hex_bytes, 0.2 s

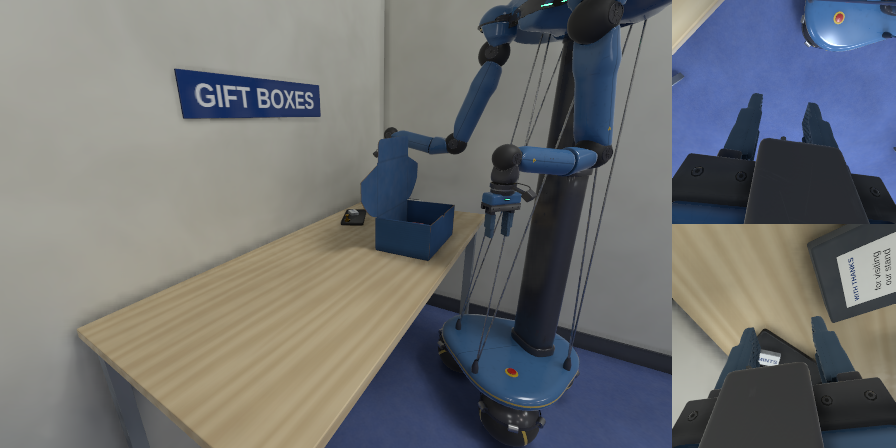R 263 292 1639, -6 100 3, 63 6 -77, 56. L 476 336 893, 0 100 0, 99 0 17, 44. Base. Camera 471, -1 31 95, 100 4 0

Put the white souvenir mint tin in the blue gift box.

70271989881779F8CF5F8800800800800800800880800800800
